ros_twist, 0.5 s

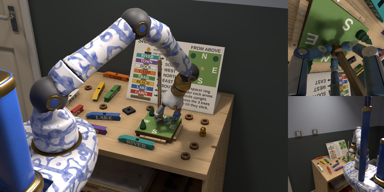R 476 -212 822, 1 42 -91, 0 91 42, 28, tips 0 -18 144, 22 8 145, -22 9 146. Base. Camera -708 -616 1666, 80 32 -51, 37 -93 -2

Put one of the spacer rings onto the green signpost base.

twist: {linear: {x: 0.000, y: 0.000, z: -0.021}, angular: {x: 0.00, y: 0.00, z: 0.00}}
gripper: {position: 0.053}
thumb: {thumb_x: 0.000, thumb_y: -0.038, thumb_z: 0.007}
index: {index_x: 0.034, index_y: 0.022, index_z: 0.008}
middle: {middle_x: -0.033, middle_y: 0.021, middle_z: 0.009}
cmd_vel: {linear: {x: 0.000, y: 0.000}, angular: {z: 0.000}}
